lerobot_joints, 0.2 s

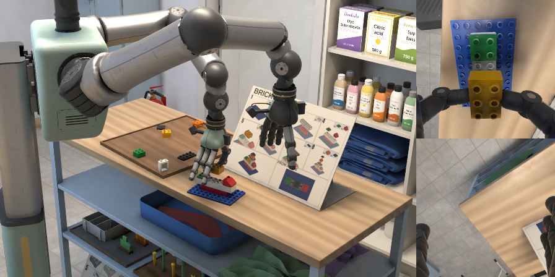R joints 132 40 -134 98 -71 29 51, 550 -304 1142, 0 0 -100, 0 100 0, 126, tips 0 -75 145, 23 74 147, 0 74 147, -23 74 147. L joints 96 13 -112 100 -68 2 31, 474 30 941, 0 0 -100, 82 58 0, 26, tips 0 23 128, 23 -87 142, 0 -21 130, -23 -82 144. Torso joints 820. Base. Camera -65 -1720 1835, 26 88 -39, 96 -28 1
{"right_j1.pos": 132.4, "right_j2.pos": 39.5, "right_j3.pos": -134.3, "right_j4.pos": 98.3, "right_j5.pos": -71.3, "right_j6.pos": 28.9, "right_j7.pos": 51.0, "right_grip.pos": 100, "right_thumb_x.pos": 0.0, "right_thumb_y.pos": -75.3, "right_thumb_z.pos": 145.1, "right_index_x.pos": 23.0, "right_index_y.pos": 73.6, "right_index_z.pos": 146.7, "right_middle_x.pos": 0.0, "right_middle_y.pos": 73.6, "right_middle_z.pos": 146.7, "right_ring_x.pos": -23.0, "right_ring_y.pos": 73.6, "right_ring_z.pos": 146.7, "left_j1.pos": 95.6, "left_j2.pos": 13.4, "left_j3.pos": -112.5, "left_j4.pos": 99.9, "left_j5.pos": -68.4, "left_j6.pos": 1.9, "left_j7.pos": 31.1, "left_grip.pos": 21, "left_thumb_x.pos": 0.0, "left_thumb_y.pos": 22.9, "left_thumb_z.pos": 128.4, "left_index_x.pos": 23.0, "left_index_y.pos": -86.6, "left_index_z.pos": 141.6, "left_middle_x.pos": 0.0, "left_middle_y.pos": -21.1, "left_middle_z.pos": 129.8, "left_ring_x.pos": -23.0, "left_ring_y.pos": -81.7, "left_ring_z.pos": 143.9, "t1.pos": 820.0, "forward.pos": 0.0, "left.pos": 0.0, "turn_left.pos": 0.0}

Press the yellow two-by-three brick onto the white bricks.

{"right_j1.pos": 132.5, "right_j2.pos": 39.4, "right_j3.pos": -134.2, "right_j4.pos": 98.2, "right_j5.pos": -71.4, "right_j6.pos": 29.1, "right_j7.pos": 51.0, "right_grip.pos": 100, "right_thumb_x.pos": 0.0, "right_thumb_y.pos": -75.3, "right_thumb_z.pos": 145.1, "right_index_x.pos": 23.0, "right_index_y.pos": 73.6, "right_index_z.pos": 146.8, "right_middle_x.pos": 0.0, "right_middle_y.pos": 73.6, "right_middle_z.pos": 146.8, "right_ring_x.pos": -23.0, "right_ring_y.pos": 73.6, "right_ring_z.pos": 146.8, "left_j1.pos": 95.7, "left_j2.pos": 13.1, "left_j3.pos": -112.6, "left_j4.pos": 99.8, "left_j5.pos": -68.0, "left_j6.pos": 1.6, "left_j7.pos": 30.8, "left_grip.pos": 9, "left_thumb_x.pos": 0.0, "left_thumb_y.pos": 11.4, "left_thumb_z.pos": 123.0, "left_index_x.pos": 23.0, "left_index_y.pos": -89.1, "left_index_z.pos": 139.8, "left_middle_x.pos": 0.0, "left_middle_y.pos": -2.1, "left_middle_z.pos": 120.2, "left_ring_x.pos": -23.0, "left_ring_y.pos": -81.5, "left_ring_z.pos": 144.1, "t1.pos": 818.9, "forward.pos": 0.0, "left.pos": 0.0, "turn_left.pos": 0.0}
